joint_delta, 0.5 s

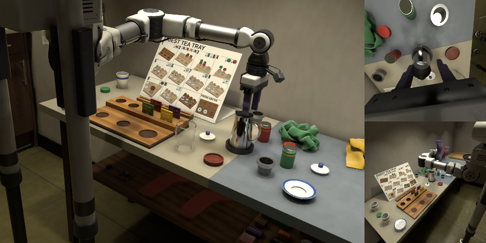R joints -16 95 91 93 84 89 13, 709 -278 165, -1 0 -100, -100 -1 1, 58. Torso joints 684. Base. Camera -327 -719 611, 75 51 -42, 59 -80 7

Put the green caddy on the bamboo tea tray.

R728465530239521478533500
